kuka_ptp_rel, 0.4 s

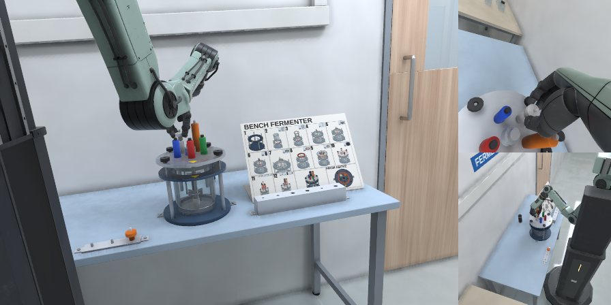R joints -60 14 101 36 -102 -63, 206 474 274, 0 0 -100, -71 70 0, 22, tips 20 35 148, 31 75 150, 9 77 150, -13 51 68. Torso joints 824. Base. Camera 195 -532 439, 17 96 -24, 98 -19 -8

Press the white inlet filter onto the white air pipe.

PTP_REL {A1 -0.23, A2 -0.09, A3 -1.16, A4 -0.63, A5 1.00, A6 -0.14}
GRIP(6.8)
